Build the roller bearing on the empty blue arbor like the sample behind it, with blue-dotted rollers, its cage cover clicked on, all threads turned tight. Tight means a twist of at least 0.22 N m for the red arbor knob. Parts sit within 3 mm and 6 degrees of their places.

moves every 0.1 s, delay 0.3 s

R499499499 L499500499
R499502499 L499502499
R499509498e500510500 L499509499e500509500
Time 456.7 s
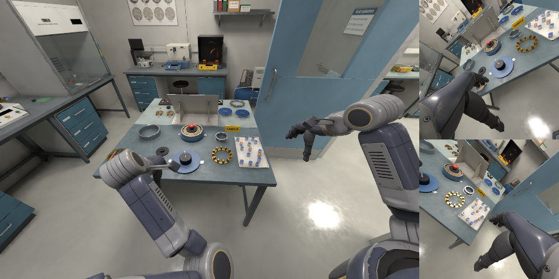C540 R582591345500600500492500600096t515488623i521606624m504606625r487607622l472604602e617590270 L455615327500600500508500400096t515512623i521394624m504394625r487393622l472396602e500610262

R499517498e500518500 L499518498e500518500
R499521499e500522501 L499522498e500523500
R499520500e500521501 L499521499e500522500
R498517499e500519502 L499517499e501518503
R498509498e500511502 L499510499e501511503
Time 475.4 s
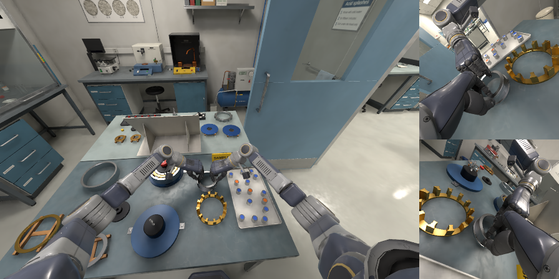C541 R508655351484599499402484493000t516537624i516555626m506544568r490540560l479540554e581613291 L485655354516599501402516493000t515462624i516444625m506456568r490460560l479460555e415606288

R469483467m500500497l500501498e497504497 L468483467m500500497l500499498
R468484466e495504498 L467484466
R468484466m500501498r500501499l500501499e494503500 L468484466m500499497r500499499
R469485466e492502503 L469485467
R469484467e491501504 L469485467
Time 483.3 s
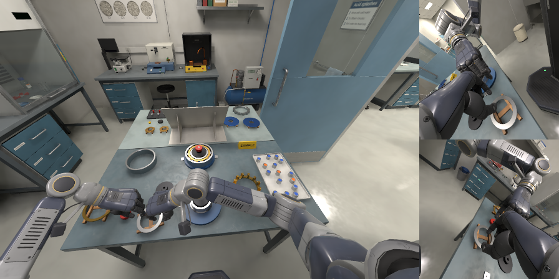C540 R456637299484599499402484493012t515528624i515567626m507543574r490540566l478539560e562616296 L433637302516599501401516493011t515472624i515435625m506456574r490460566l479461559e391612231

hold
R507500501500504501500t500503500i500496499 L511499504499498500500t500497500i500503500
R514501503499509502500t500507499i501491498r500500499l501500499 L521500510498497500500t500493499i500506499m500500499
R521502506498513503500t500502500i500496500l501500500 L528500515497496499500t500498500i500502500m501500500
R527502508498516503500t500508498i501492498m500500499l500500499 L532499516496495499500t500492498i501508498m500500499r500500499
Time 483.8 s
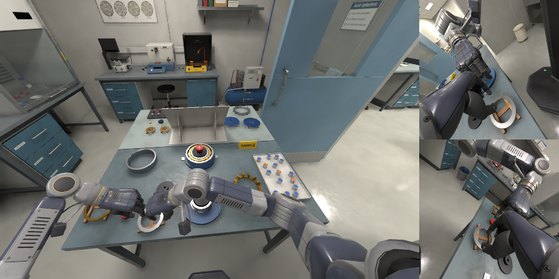C540 R456637299484599499402484493012t515528624i515567626m507543574r490540566l478539560e562616297 L433637302516599501402516493011t515472624i515435625m506456574r490460566l479461559e392612231

R529503509498517503500t502519493i503482493m500500497r500500497l500500498 L532499516496495500500t502481493i503518493m500500497r500500497l501499498
R528503509498518503500t500502499i500496499m499500500r500501500l500499500 L531500516497495500500t500497499i500503499m499500500r500499500l500499500e502500523
R528503508498518503500t499493502i498508502m500500502r500500501l500500501 L531500517497494499500t501491497i501508497m500500498r500499499l500499498e502499523
R528503508498518503500i498510503m500500502e509515456 L531500516497495499500t499510503i498490503m500500502r500500502l500500501
R529503508497518503500e505513455 L531500516497495499500
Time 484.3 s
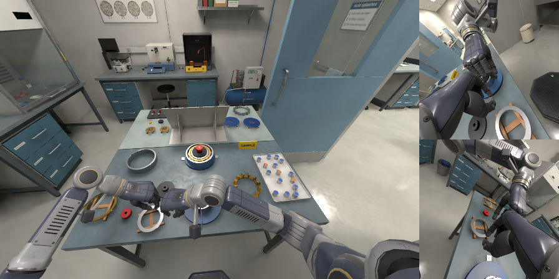C540 R468638304478598501405479521000t516541621i517552622m507543572r490540564l478539558e573627277 L449637311517598495403516483000t516459621i517448622m506456572r490460564l479461558e393614244

R529503509497518503500t500498501e503510456 L531500517497495499500
R529502509498518503500e507504464 L531500517497495499500l500500501
R529502510498518503500 L531500516497494499500i500499501
R529503509498518503500 L531499516497494499500
R529503508498518504500 L531500516497495500500
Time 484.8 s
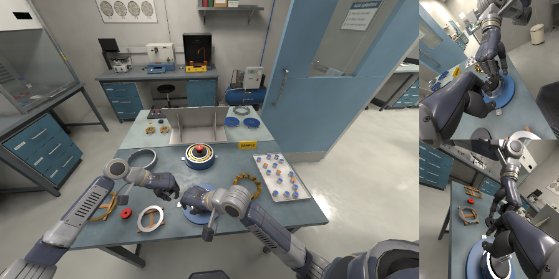C540 R482640308473596504417475550006t515531624i515561625m506543574r490540566l478539559e576633257 L465637320519598491405516474005t515467624i516439625m506456574r490460566l479461559e395613255

R529503508497518504500 L531500516497495499500
R528503508497518503500e519490486 L531500517497495499500
R527503508498518503500e521488491 L530500517497495499500
R527503508498518503500e522486494 L530500516497495499500
R528503509497518503500e520487495 L530500516497494499500
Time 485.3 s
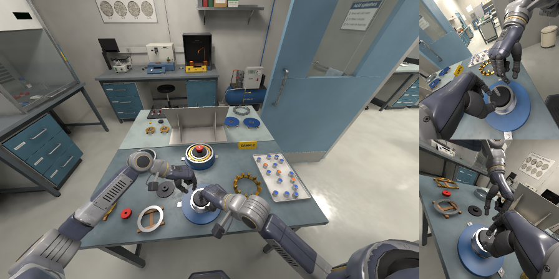C540 R498641314468594510444473578006t515531624i515561625m506543574r490540566l478539559e589628244 L483638330522597485409515462007t515469624i516438626m506456574r490460566l478461560e403611272

R528503509497518504500e517488495 L530499516497494500500
R527502508498518504500e514489495 L530499516497495499500
R527502508498519503500e512490495 L530500516497495499500
R527503508498519503500e510491497 L530500516497495499500
R526503508498518504500e509492499 L530500516497495499500
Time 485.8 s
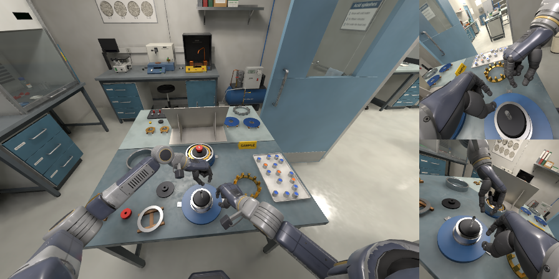C540 R512643319467593516472474593006t515531624i515561625m506543574r490540566l478539559e598622241 L498638338524595481412513454007t515469624i516438626m506456574r490460566l478461560e410609283

R527503508497518504500e509492501 L530500516497495499500
R527502509497518503500e508493503 L530500516497494499500
R527502509498518503500e508493505 L530500516497494499500
R526503508498518503500e508492507 L529500516498495499500
R526503508498518504500e508492509 L529499516497495499500
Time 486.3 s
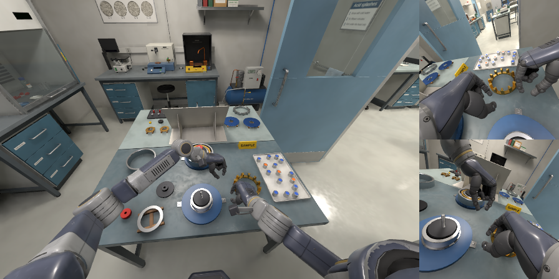C540 R527645325467592523508478597006t515531624i515561625m506543574r490540566l478539559e604617239 L515638348527593477417510445007t515469624i516438626m506456574r490460566l478461560e423604294

R526502508498518504500e506493509 L529500516497495499500
R526502508497519503500e499502504 L527504515497495500500
R526502508497519503500e492508499 L524508513498495500500
R525503508498518503500 L516515508499497499500
R525503508498518503500 L507520504500498499500
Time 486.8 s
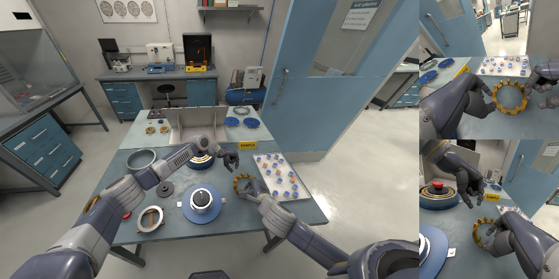C540 R543646331471591531545484588006t515531624i515561625m506543574r490540566l478539559e608613243 L533639358531591473424507436007t515469624i516438626m506456574r490460566l478461560e442597303

R525504508498517503500 L502522500
R522507508498516503500 L500520499
R514514505499511502500 L499520499
R507518501499505501500e501500502 L498518499
R502512499e506496504 L499510498
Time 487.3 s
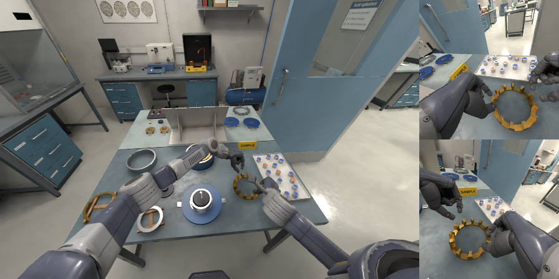C540 R558649336476590536572492569006t515531624i515561625m506543574r490540566l478539559e601619241 L540648362533590472426506433007t515469624i516438626m506456574r490460566l478461560e451600302

R500504499
R498500499501500499500
hold
R499499499500500500500
hold
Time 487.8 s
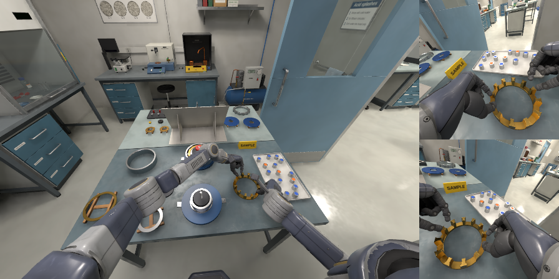C540 R561655337477591536577494563006t515531624i515561625m506543574r490540566l478539559e602618241 L540655362533590473426506433007t515469624i516438626m506456574r490460566l478461560e452601301

hold
R499499498
hold
L498499499
L497499499
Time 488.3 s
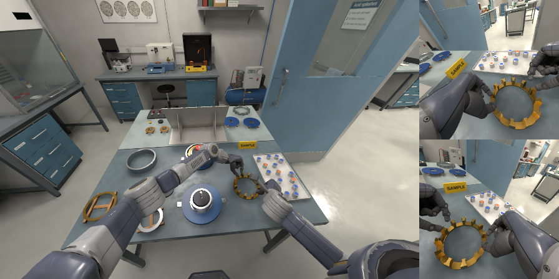C540 R561655337478590536577494563006t515531624i515561625m506543574r490540566l478539559e602618241 L540655362533591473426506433007t515469624i516438626m506456574r490460566l478461560e452601301

hold
hold
L499499498
hold
R498502499 L499502498
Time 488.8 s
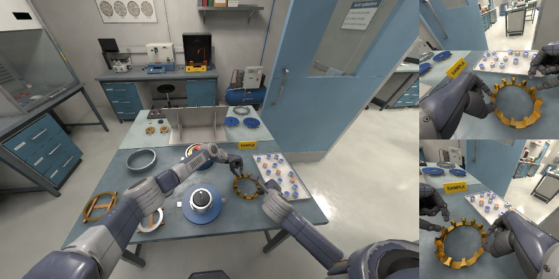C540 R561654337478590536577494563006t515531624i515561625m506543574r490540566l478539559e602618241 L539654362533591473426506433007t515469624i516438626m506456574r490460566l478461560e452601301

R497510499e500500502 L498510497
R496516498t500506500i500496500e502498504 L498516497t500496501i500506500
R498517498e502498503 L498517498
R499513499 L499513498t500495500i501506500
R500507499t500505500i500496500 L499506498t500494500i501504500
Rt500500499i500496501 Lt500494499i500502499
Ri500496500 Lt500495500
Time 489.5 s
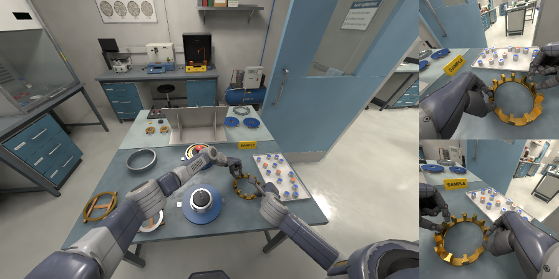C540 R560661337478590536577494563000t515536625i516558625m506543574r490540566l478539559e602618242 L539661361533590473426506433002t515466625i516442626m506456574r490460566l478461560e454603299

Rt500506498i501495498 L499499499t500496499i501507498
Rt501515496i502488495m500500497r500500497l501500498 Lt501489496i503516495m500500498r500500498l501500498
Rt502522493i503483492 Lt502481492i504524491m500500497r500500497
Rt502522491i504481491m500500497r500500497l501500497 Lt502477490i504525489m500500497l501500497
R499496499t502522491i504480490m500500497r500500497 L499496498m500500497r500500497
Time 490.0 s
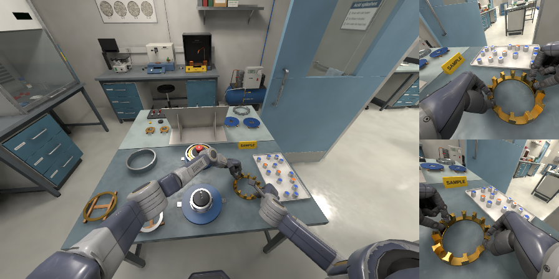C540 R560662337478590536577494563000t515536624i516556626m506543574r490540566l478539559e602618242 L539662361533590473426506433000t515462625i516443626m506456574r490460566l478461560e454604299

R499489499i504479490m500500497r500500497l501500498 L499489498m500500497r500500497l501500498
R499478499t503522491i504478490m500500497r500500497l501500498 L499478499m500500497l500500498
R499466498m500500497r500500497l500500498 L499465499m500500497r500500497l500500498e488487509
R498457498m500500497l500500498 L497456498
R496454498500498500500m500500497r500501497l500500498 L494452496499499500500m500500497r500499497l500499498
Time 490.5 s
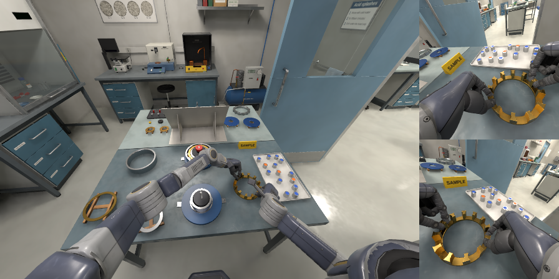C541 R560661337478591536578494563000t515539624i516556625m506544569r490540562l479539556e602618242 L539661361532591473427506432000t516461625i517445626m506456570r490460562l479461556e453603299

R492459497500494500500e505495513 L487459493499495500500
R486473497501489500500m500501497l500501498e509491510 L476473488500489500500m500500497r500499498l500499498
R481486497501485500500e510490506 L467486483500486500500
R478492496500484500500t502521491r500501499e509490504 L465492480500484499500m500499498r500499498l500499498
R478493496500484500500e508490505 L466493480500484499500
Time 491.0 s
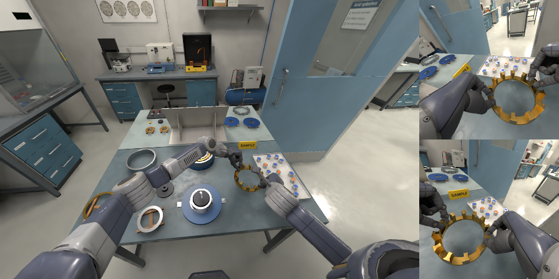C541 R558641336476591535575494566000t516540624i517556625m507544565r490540558l479540553e604617246 L536640360533590474429506430000t516461625i517445626m506456566r490459558l479460553e443598303

R479494497501484500500l500501499e509490506 L468494480499484500500
R479495498501483500500r499501499 L469495479499485500500r499498499
R478495498500483500500 L469494480500485500500
R476495498500484500500 L469494480500484500500
R476495498500484500500 L469495479500484500500
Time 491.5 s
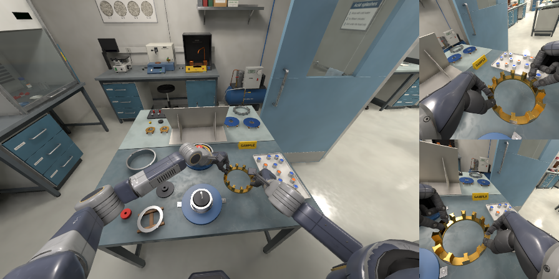C541 R546636335466590526550494586000t516540624i518556625m507545563r490541557l478541551e610610250 L517636350540590486456506411000t516461625i517445626m506455563r490458556l478459551e418606290

R476494499501484500500 L470495479499484500500
R475494499501484500500e505488519 L471495479499485500500e490513473
R474495499500484500500e504486522 L471495479500485501500e491512473
R474495499500484500500e502487523 L472495479500484501500e495513473
R474494499500484501500e501488524 L473494479500484500500e497514474
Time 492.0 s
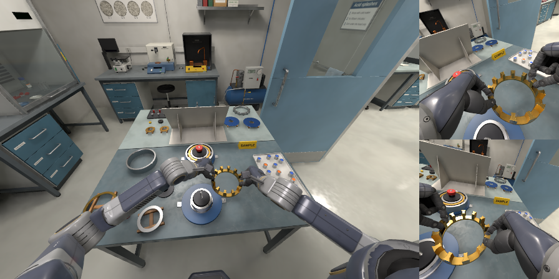C540 R533633334460590515521493597000t516540624i518556625m507545563r490542556l478541551e612605259 L501634340543590499485506401000t516461625i517445626m506455563r490457556l478458551e410615274

R473494499500483501500e499488526 L473494479500485500500e499512474
R472495500501483500500e496487527 L474495479499485501500e501511475
R472495500501484500500e494486528 L475496479499484501500e502509476
R474500499500485500500e493490525 L477501481500485500500e501508475
R478512499500488500500e492498517 L481512484500488500500e498506472
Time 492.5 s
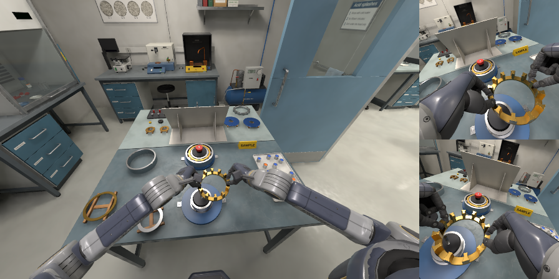C540 R520631334457590503493494600000t516540624i518556625m507545563r490542556l478541551e613600269 L487631331542590511513507401000t516461625i517445626m506455563r490457556l478458551e408622261

R485522499500492501500t503521491i503477489r500501500e492505508 L487522488500492501500e494502474
R493528499e494511499 L494528494
R499529499500499500500e496513493 L498529497
R501526499e496512492 L499526498
R502519499e497509494 L500519498
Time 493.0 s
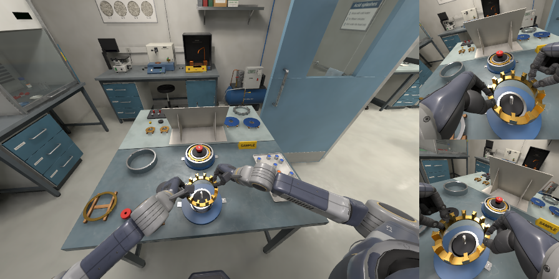C540 R507636334458590492469494595000t516540624i517556625m507545563r490542556l478541551e609597280 L477636323538590521537506407000t516461625i517445626m506455563r490457556l478458551e408626246

R502510499e499505497 L500509498
Re500501500
hold
hold
R501500499501502500500 L499501500500502500500
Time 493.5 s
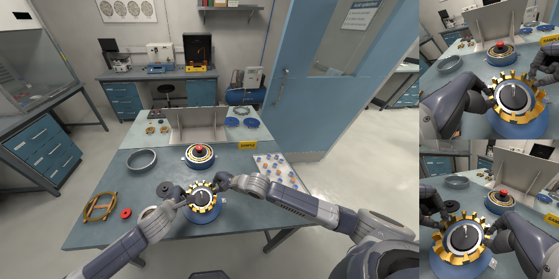C540 R506648333458590491468494595000t516539624i516556625m507545563r490543556l478541551e607603277 L476648322537590521537506407000t516461625i517445626m506455563r490457556l478458551e404624242

R502504499501503500500 L498504501500503500500
R501508498500502500500 L498508501
R501511499 L499511499
R502513499 L500512499500501500500
R502512499 L500512499
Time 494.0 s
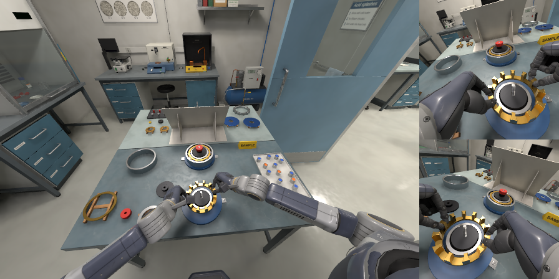C540 R506650333458590493470493595000t516539624i516556625m507545563r490543556l478541551e606605275 L476650323538590520535506407000t516461625i517445626m506455563r490457556l478458551e403623242

R501511500 L499511499
R501511499e497503499 L499510499
R501506499e499501500 L499506499
Re500499501
hold
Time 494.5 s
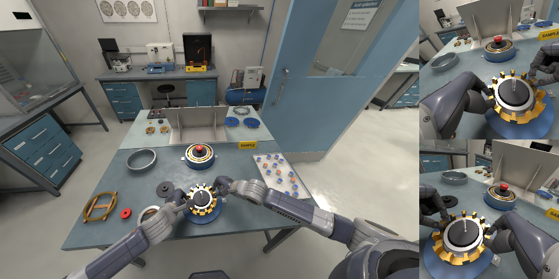C540 R506657333458590493470494595000t516539624i516556625m507545563r490543556l478541551e605608273 L476657323538590520534506406000t516461625i517445626m506455563r490457556l478458551e403623240

hold
R501499499t503516494i503483493 Lt501482493i502518493
Rt501505498i501494498 Lt500494498i500506498
R501498500t500499500i500501500 Lt500501500i500499500
Rt500498500i499502500 Lt500502500i501498500
R500498499t500498500i499503500 Lt501503500i501497500
R500497498t500497500i499504500 L500497499t500504500i500496500
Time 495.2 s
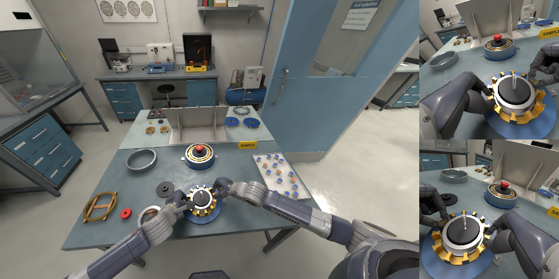C540 R507659333458590493471494595000t516538624i517556626m507545563r490543556l478541551e605609273 L476659323538590520534506406000t516462625i516445626m506455563r490457556l478458551e403623240

R501488499 L499489499t500505499i499495499m500502503r500502504l500501504
R505479499500501499500t500496500i500503500m500500502r500499502l500499501 L496480500t499503499m500503505l500501503
R518477500500503497500t499489500i499510500m500500504l500499504 L485473501499503503500t499501500m500501507r500502507l501502506
R534481500500505494500m500499504r500498506l500499503e519478494 L473471502498506506500i499499500r500500504l500500503
R544489501500506492500m500499507r500499504l501499506e522475488 L464475504498508508500i499500500m500500504r500500504l500500503
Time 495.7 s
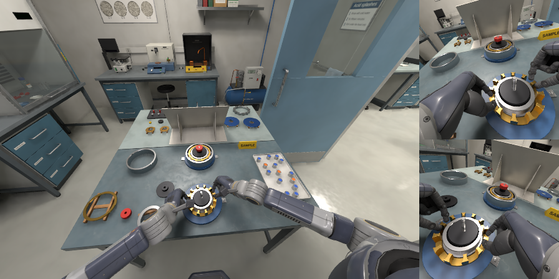C540 R508654334458591493471494596004t516534624i516561626m507545563r490543556l478541551e606606273 L475654323538590520534506406005t516468624i516439625m506457566r490459559l478459553e402622241

R548496501499507492500m500500504l501500503e520478483 L458480505498509509500m500500502l500500502
R550499501499507492500m500501504r500500502l500500503e518479481 L455482505498509509500m500500502r500500502
R550499501500507491500t500499500m500500502r500500502l500500502e517479481 L455482505498509509500i500501500m500500502r500500502
R550499502500507491500m500500502r500500502 L456482504497509509500m500500502l501500501
R550499502500506491500m500500502r500500502 L456482504497509509500m500499502r500501501
